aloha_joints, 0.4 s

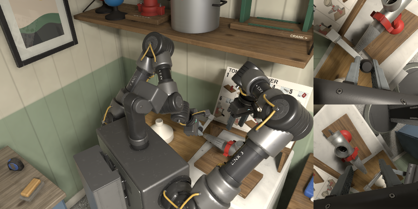R joints 137 15 -107 95 -68 53 -86, 458 -65 376, -13 20 -97, -98 10 15, 55. L joints 145 -1 -103 142 -69 4 0, 397 76 286, 59 6 -81, -61 -62 -49, 23. Torso joints 731. Base. Camera -235 -622 1076, 42 71 -56, 84 -54 -6
[2.533, -0.018, -1.794, 2.483, -1.210, 0.078, -0.007, 0.21, 2.383, 0.255, -1.866, 1.661, -1.179, 0.926, -1.493, 0.50, 0.731, 0.000, 0.000, 0.000]

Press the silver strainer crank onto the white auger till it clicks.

[2.636, -0.225, -1.683, 2.400, -1.212, 0.284, 0.142, 0.00, 2.313, 0.213, -1.781, 1.609, -1.206, 0.896, -1.157, 0.50, 0.731, 0.000, 0.000, 0.000]
